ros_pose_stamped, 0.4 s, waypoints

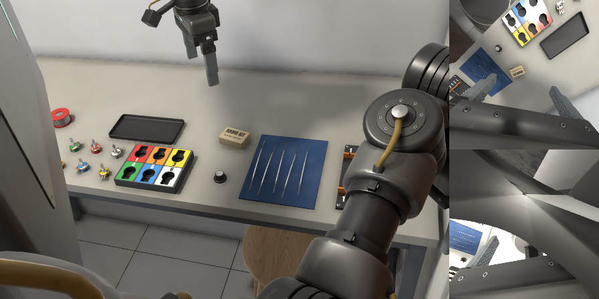R 527 -22 175, 0 0 -100, 0 -100 0, 110. L 395 457 204, 0 0 -100, 0 100 0, 110. Camera 180 -326 682, 22 72 -66, 92 -38 -12
right_pose: {position: {x: 0.5271, y: -0.0220, z: 0.1749}, orientation: {x: 1.000, y: 0.000, z: 0.000, w: 0.000}}
right_gripper: {position: 0.1100}
left_pose: {position: {x: 0.3946, y: 0.4567, z: 0.2041}, orientation: {x: 0.000, y: 1.000, z: 0.000, w: 0.000}}
left_gripper: {position: 0.1100}

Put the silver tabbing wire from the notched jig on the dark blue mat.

right_pose: {position: {x: 0.5273, y: -0.0219, z: 0.1649}, orientation: {x: 1.000, y: 0.000, z: 0.000, w: 0.000}}
left_pose: {position: {x: 0.3948, y: 0.4569, z: 0.1948}, orientation: {x: 0.000, y: 1.000, z: 0.000, w: 0.000}}
